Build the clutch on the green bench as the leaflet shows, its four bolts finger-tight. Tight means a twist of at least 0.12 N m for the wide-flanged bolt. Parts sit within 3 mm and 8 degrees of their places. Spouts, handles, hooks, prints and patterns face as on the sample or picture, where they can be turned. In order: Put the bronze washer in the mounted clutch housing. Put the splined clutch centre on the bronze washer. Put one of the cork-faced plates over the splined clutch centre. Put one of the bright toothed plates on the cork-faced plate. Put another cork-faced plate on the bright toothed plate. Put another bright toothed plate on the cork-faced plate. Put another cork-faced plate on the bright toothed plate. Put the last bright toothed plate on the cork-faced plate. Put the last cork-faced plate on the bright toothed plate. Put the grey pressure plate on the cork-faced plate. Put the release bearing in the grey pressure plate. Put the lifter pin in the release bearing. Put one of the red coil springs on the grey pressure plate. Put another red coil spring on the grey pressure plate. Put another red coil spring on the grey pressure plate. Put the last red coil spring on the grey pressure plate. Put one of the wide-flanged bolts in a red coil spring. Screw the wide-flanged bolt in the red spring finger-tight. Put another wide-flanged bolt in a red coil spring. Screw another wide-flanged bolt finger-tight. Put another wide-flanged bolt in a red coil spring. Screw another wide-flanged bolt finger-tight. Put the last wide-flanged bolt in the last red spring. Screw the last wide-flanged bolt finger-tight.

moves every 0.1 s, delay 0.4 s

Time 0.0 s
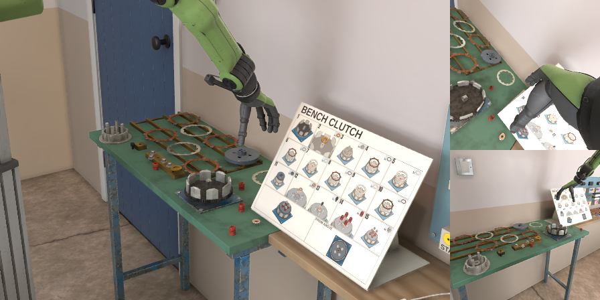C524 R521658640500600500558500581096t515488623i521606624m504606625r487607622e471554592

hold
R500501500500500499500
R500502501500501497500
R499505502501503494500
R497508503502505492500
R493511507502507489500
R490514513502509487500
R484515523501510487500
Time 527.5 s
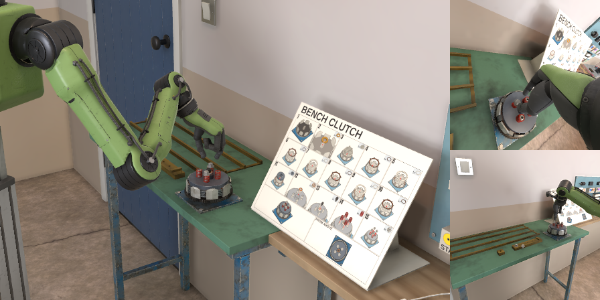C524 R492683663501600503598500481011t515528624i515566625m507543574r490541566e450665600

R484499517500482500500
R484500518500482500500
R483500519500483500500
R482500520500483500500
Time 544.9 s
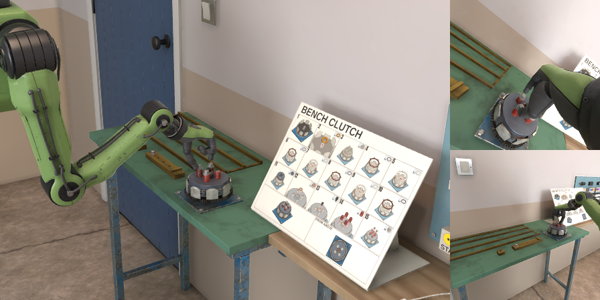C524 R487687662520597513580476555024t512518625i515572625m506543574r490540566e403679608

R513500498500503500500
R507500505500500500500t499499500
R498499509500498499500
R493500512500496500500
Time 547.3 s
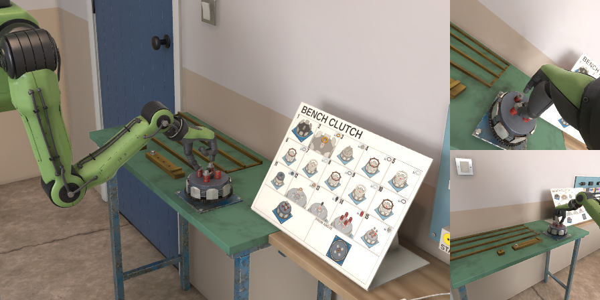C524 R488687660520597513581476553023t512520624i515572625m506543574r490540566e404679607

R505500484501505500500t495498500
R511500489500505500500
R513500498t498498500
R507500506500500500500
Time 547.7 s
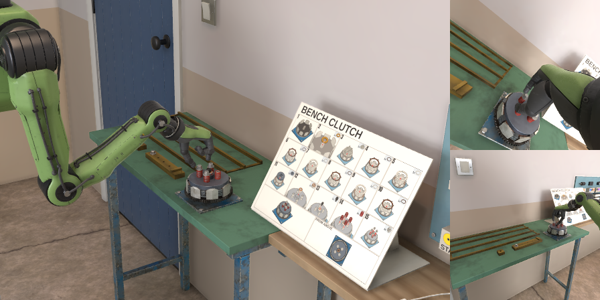C524 R485687661520597513580476555018t520525624i515572625m506543574r490540566e401679608

R498500510500497500500
R492500512500496500500
R492500513500496500500
R492500507t506503501
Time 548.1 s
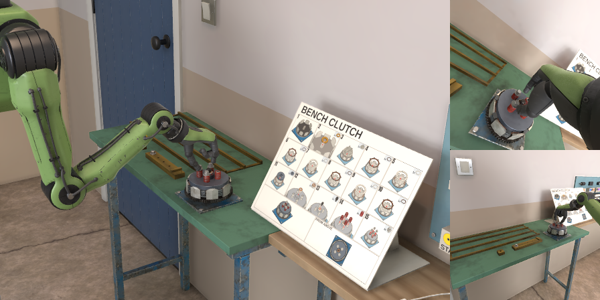C524 R489687658521597512583476551020t515523624i515572625m506543574r490540566e404679604

R492501498t507505500
R497501489500502500500t502503500
R505500484500505500500t499500500
R511500489500504500500
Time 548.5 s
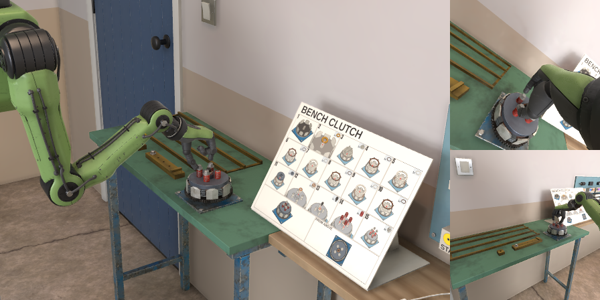C524 R486687662520597513580476555024t512518624i515572625m506543574r490540566e403679608

R513500499500502500500
R507500506500500500500
R498499509500498500500
R492500512500496500500
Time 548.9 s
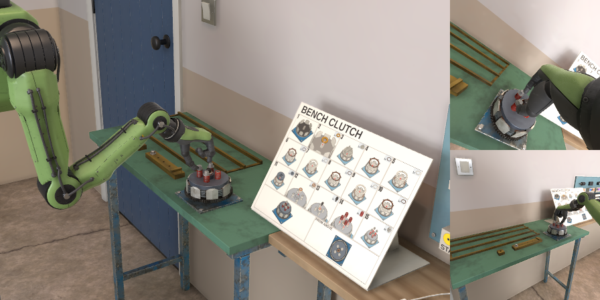C524 R487687658521597513582476552020t516523624i515572625m506543574r490540566e402679605

R492500513500496500500t504502500
R492501507
R492501498t505506499
R497501488500502500500
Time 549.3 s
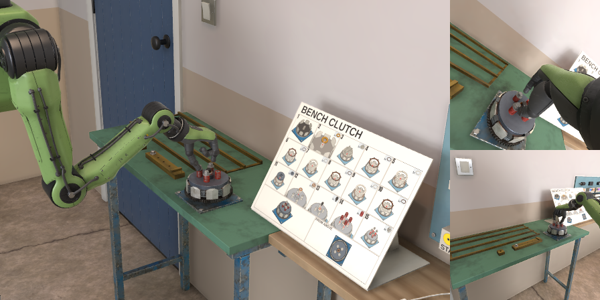C524 R488687660520597513582476553023t511520625i515572625m506543574r490540566e404679606

R505499484500505500500t500501500
R511500489500504500500t499499500
R514500499500502500500
R507500506500500500500t499499500
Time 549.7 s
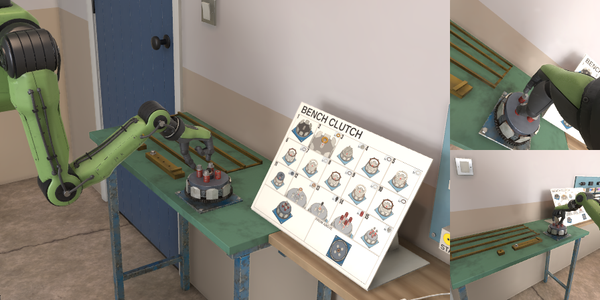C524 R485687661520597513580476555020t516523624i515572625m506543574r490540566e401679608

R498499510500498500500
R492500512500496500500
R492500513500496500500
R492501506t507503501
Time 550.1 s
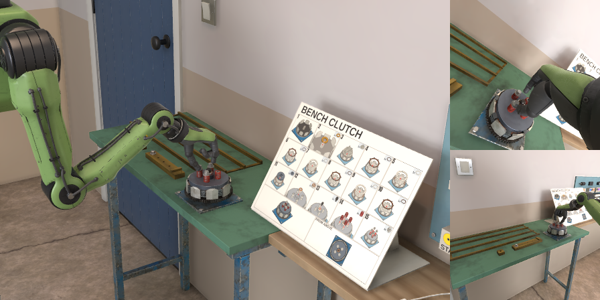C524 R489687658521597512583476551020t515522624i515572625m506543574r490540566e404679604

R492501497t508505500
R497501489500503500500t504504500
R505500484501505500500t500501500
R511500489500504500500t498500500
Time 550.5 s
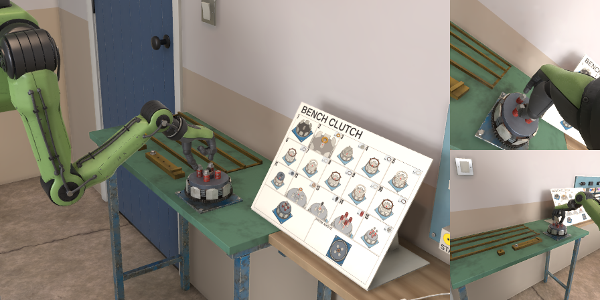C524 R487687662520597513580476555025t511518624i515572625m506543574r490540566e403679609

R513500499t498499500
R507500507500499500500
R498499510500498500500
R492500511500496500500
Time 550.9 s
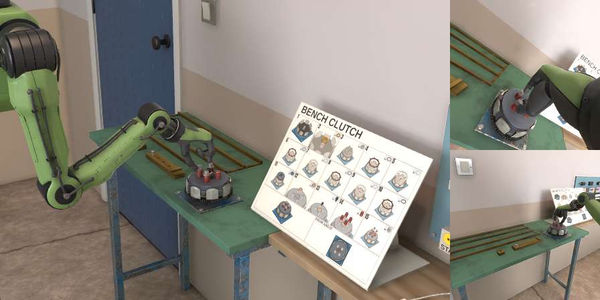C524 R487687658520597513582476551020t517523625i515572625m506543574r490540566e402680605

R492500512500496500500
R492501507t505505500
R492501498t505506499
R497501488500502500500
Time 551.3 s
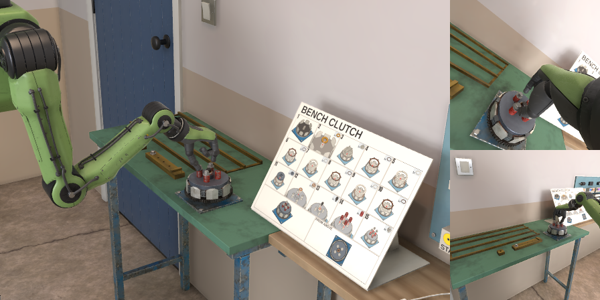C524 R488687660520597513582476553023t511519624i515572625m506543574r490540566e404679606

R505499484500505500500t499500500
R511500490500504500500
R513500499500502500500
R507500506500500500500
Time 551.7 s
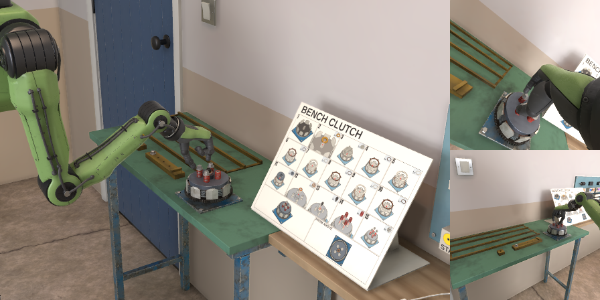C524 R485687661520597513580476555019t516523624i515572625m506543574r490540566e401679608

R498499509500498500500
R492500511500496500500
R492500513500496500500t505501500
R492500507t506503500
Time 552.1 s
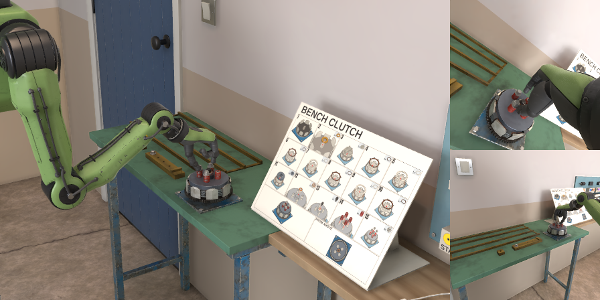C524 R489687658520597512583476551020t515522624i515572625m506543574r490540566e404679604

R492501498t506505500
R497501488500502500500t502502500
R505500484501505499500t499500500
R511500490
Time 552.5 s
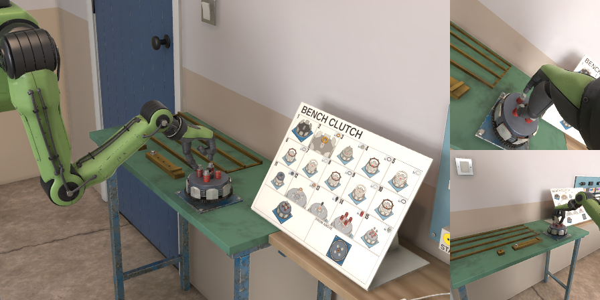C524 R486687662520597513580476555024t513519625i515572625m506543574r490540566e403679608

R513501499500502500500
R507500506
R498499509500498500500
R493500512500496500500
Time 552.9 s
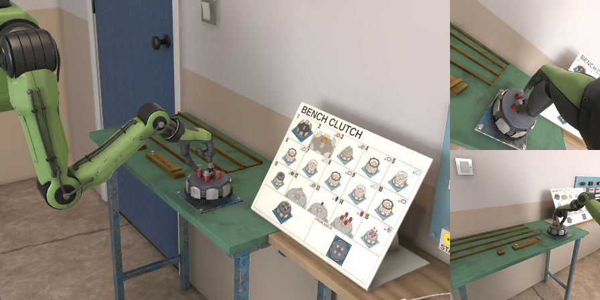C524 R487687658521597513582475551020t516523624i515572625m506543574r490540566e402680605

R492500513500496500500t504502500
R492500507t505504500
R492501498t505506500
R498501488500502500500t502503500
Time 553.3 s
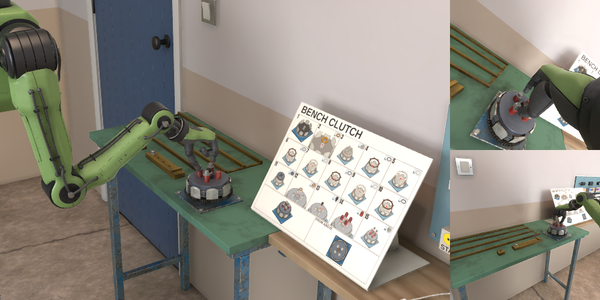C524 R488687660520597513582476552023t511520624i515572625m506543574r490540566e404679606

R505500484500505500500t500501500
R506500488t499499500
hold
hold
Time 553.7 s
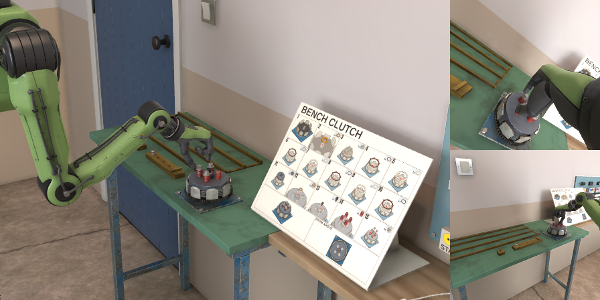C524 R485687661520597513580476554020t516523625i515572625m506543574r490540566e401679608

R500500500
hold
hold
hold
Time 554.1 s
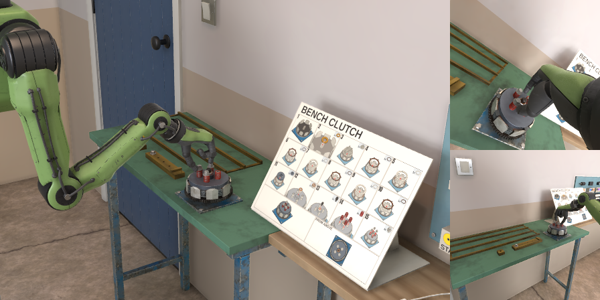C524 R487687657521597513583476551020t515522625i515572625m506543574r490540566e402680604

R500500500
hold
hold
R506500502500501500500
R510500504
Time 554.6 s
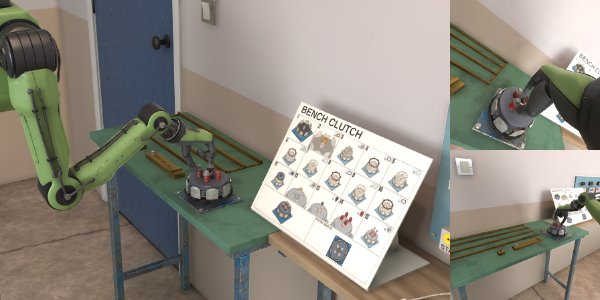C524 R487687657521597512583476551020t515522625i515572625m506543574r490540566e402680604

R505500507500499500500
R497500510500497500500
R492500512500496500500
R492500512500496500500
R491501505t507503500
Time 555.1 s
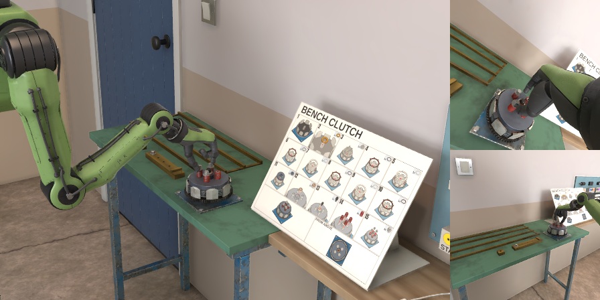C524 R489687658521597513583476550020t515522625i515572625m506543574r490540566e404679604

R492501496500501500500t508505500
R499501488500503500500
R507500485500505500500t500501500
R512500491500504500500t498500500
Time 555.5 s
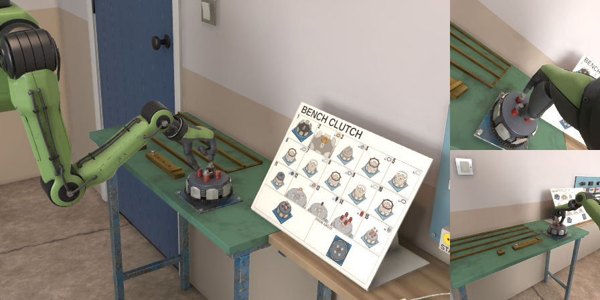C524 R487687662520597513580476555024t509518624i515572625m506543574r490540566e403679608

R512500500t498499500
R505500507500499500500
R496500510500497500500
R492500512500496500500
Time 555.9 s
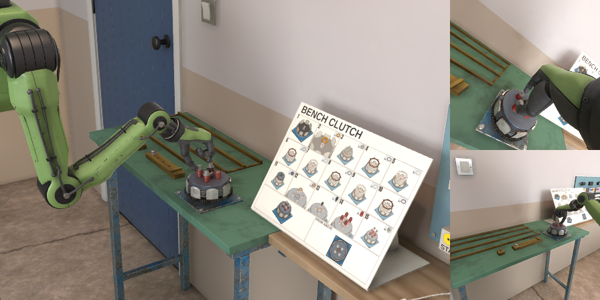C524 R486687658520597513582476552020t517523624i515572625m506543574r490540566e402680605

R492500512500496500500t505502500
R492500505t506504500
R493501496501501500500t506506500
R499501487501503500500t502503500
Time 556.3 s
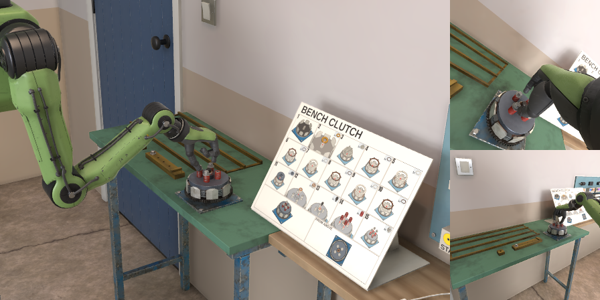C524 R489687660520597513582476552022t511521624i515572625m506543574r490540566e404679606

R507500484500505500500t499500500
R512500491
R512500501
R505500507500499500500
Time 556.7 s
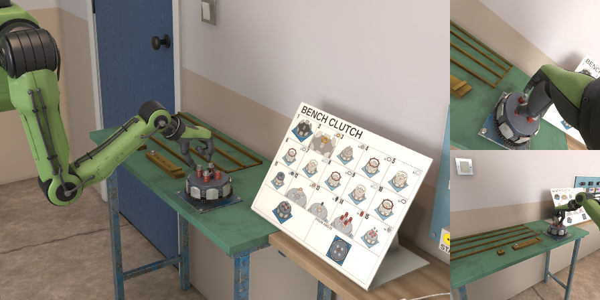C524 R485688661520597513580476555020t516522624i515572625m506543574r490540566e401679608

R496500510500497500500
R492500512500496500500
R492501512500496500500t505501500
R492501505t508502500
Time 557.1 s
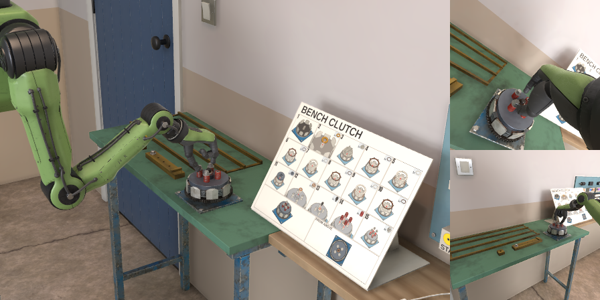C524 R489688658520597512583476551020t515522624i515572625m506543574r490540566e404679604

R492501496501501500500t509505500
R499501488501503500500t504504500
R507500484500505500500t499501500
R512500491500504500500
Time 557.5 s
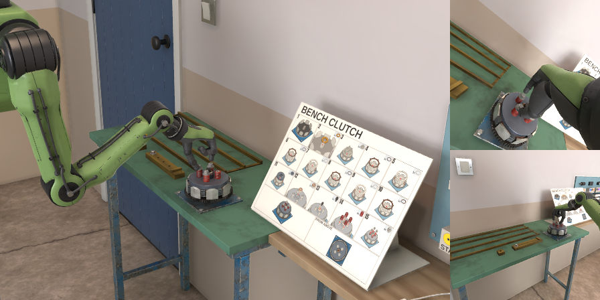C524 R487687662520597513580476555024t509518624i515572625m506543574r490540566e403679609

R512500500
R505500507500499500500
R496500510500497500500
R492500512500496500500
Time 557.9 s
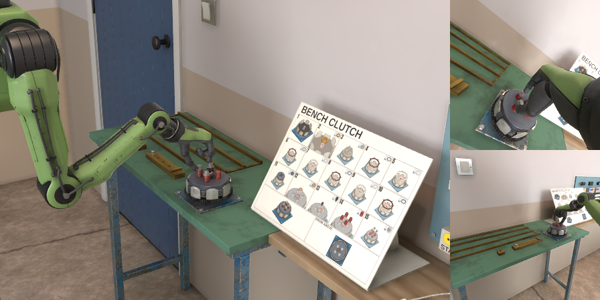C524 R486687658520597513582476552020t517523624i515572625m506543574r490540566e402680605

R492500512500496500500
R492501506t507502500
R492501497500501500500t508505500
R499501487500503500500
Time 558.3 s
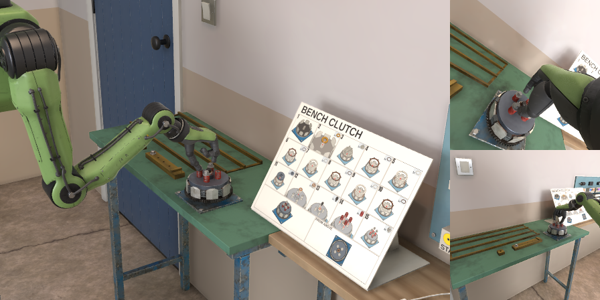C524 R489687660520597513582476552021t511521624i515572625m506543574r490540566e404679606

R507500484500505500500t500501500
R512500491500504500500t498500500
R512500501
R504500507500499500500t499499500
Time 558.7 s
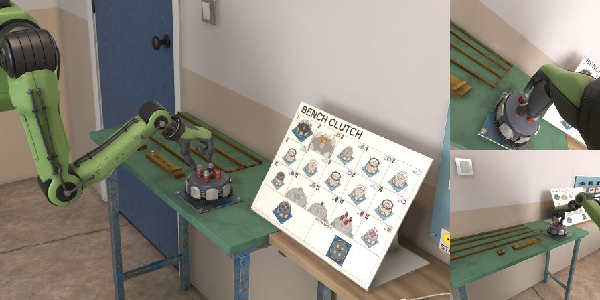C524 R485688662520597513580476555021t516522624i515572625m506543574r490540566e401679608

R496500510500497500500
R492500512500496500500
R492500512500496500500t505501500
R492501505t507503500
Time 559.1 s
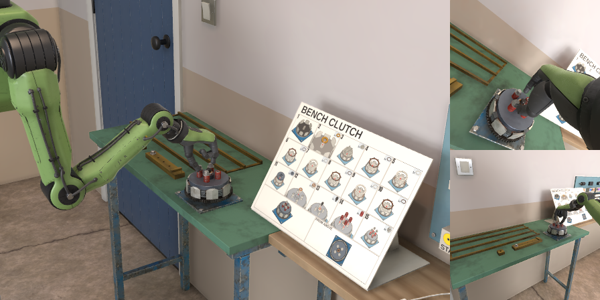C524 R489688658520597512583476551020t515523624i515572625m506543574r490540566e404679604

R493501496501501500500t508505500
R499501487501503500500t503503500
R507500484500505500500t499501500
R512500491t498500500
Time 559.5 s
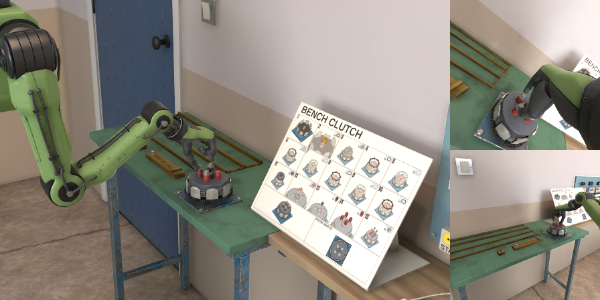C524 R487687662520597513580476555024t510518624i515572625m506543574r490540566e403679609

R512500501
R504500508500499500500t499499500
R496500510500497500500
R492500511500496500500
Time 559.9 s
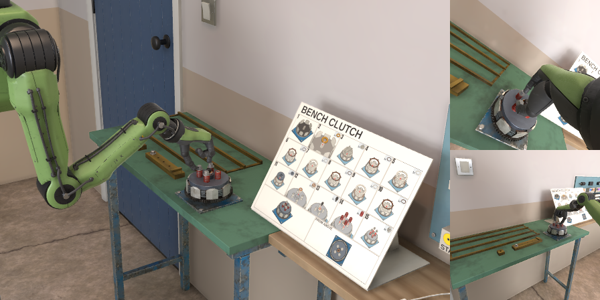C524 R486688658521597513582476552020t517523624i515572625m506543574r490540566e402680605

R492500512500497500500t505502500
R492500505t507504500
R493501496t506506500
R499501487500503500500
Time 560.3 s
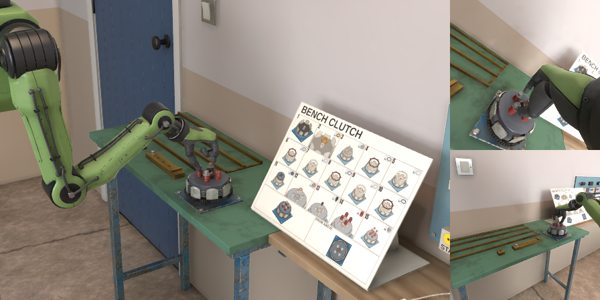C524 R489688660520597513582476553022t510521624i515572625m506543574r490540566e404679606

R506500485501505500500t499500500
R512500491500504500500
R512500500
R505500507500499500500
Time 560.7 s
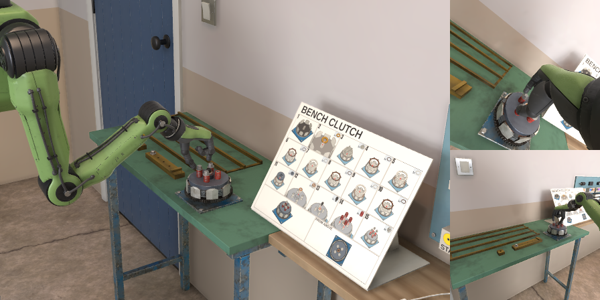C524 R485688661520597513580476555020t516522624i515572625m506543574r490540566e401679608

R496500510500497500500
R492500512500496500500
R493500513500496500500
R496501510t507502500
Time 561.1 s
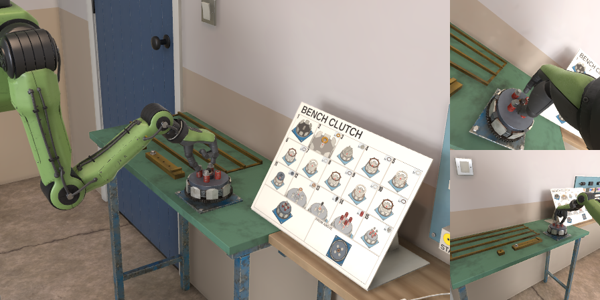C524 R489688658520597512583476551020t516523624i515572625m506543574r490540566e404679604

Rt508505500
Rt505506500
hold
R499500499t500502500
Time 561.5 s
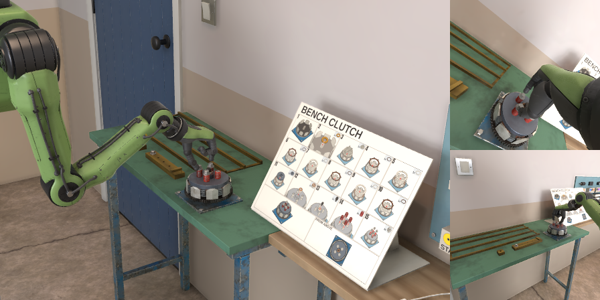C524 R487687662520597513580476555024t510519624i515572625m506543574r490540566e403679609

R495500496
R493500492500501500500t498500500
R499500487500503500500t497499500
R507500485500505500500t498498500
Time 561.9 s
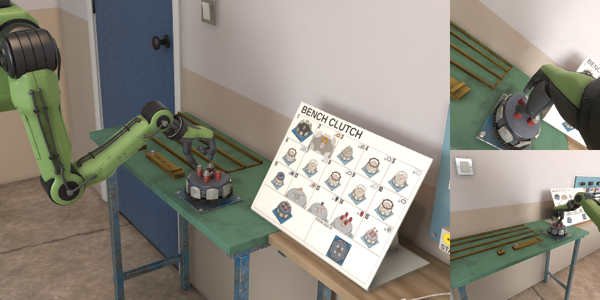C524 R487688663520597513580476555019t518523624i515572625m506543574r490540566e402679609

R512500491500504500500
R513500500t499499500
R505500507500499500500
R496500510500497500500
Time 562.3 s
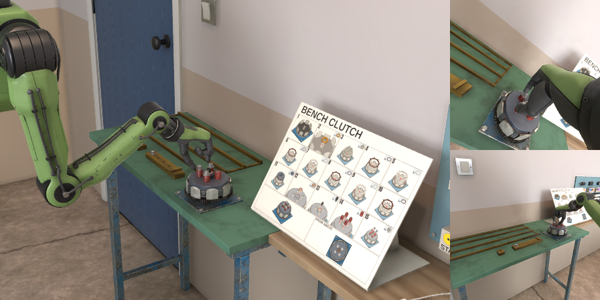C524 R485688660520597513581476554019t517524624i515572625m506543574r490540566e401679606

R492500512500496500500
R492500512500496500500t505501500
R492501505t508502500
R492501496501501500500t509505500
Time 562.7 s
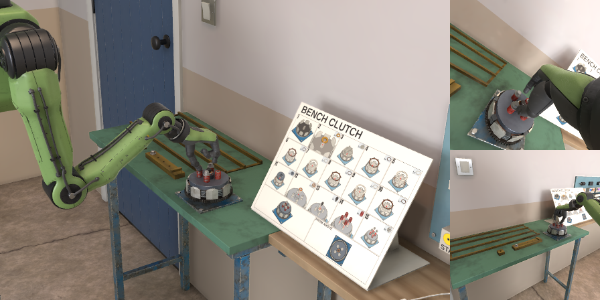C524 R489688659520597512583476551021t514522624i515572625m506543574r490540566e405679605

R499501487500503500500
R507500484500505500500t500501500
R512500491t498500500
R512500501
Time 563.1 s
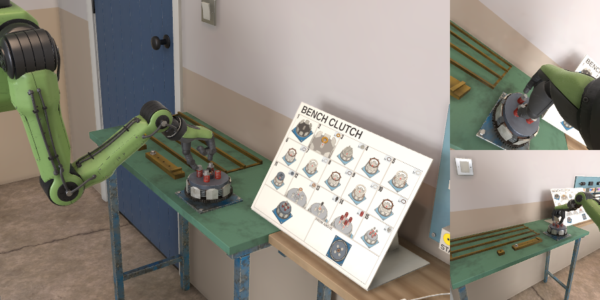C524 R486687662520597513580476555023t514520624i515572625m506543574r490540566e402679609

R505500508500499500500
R496500510500497500500
R492500511500496500500
R492500512501497500500
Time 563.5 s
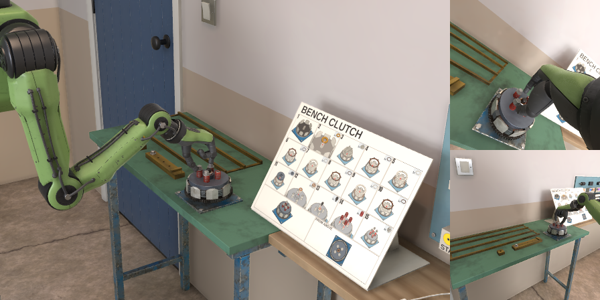C524 R488688657521597512583476551020t516523624i515572625m506543574r490540566e403679604

R492501505t506503500
R493501496500500500500t507505500
R499501487500503500500t503503500
R507500485500505500500t499501500
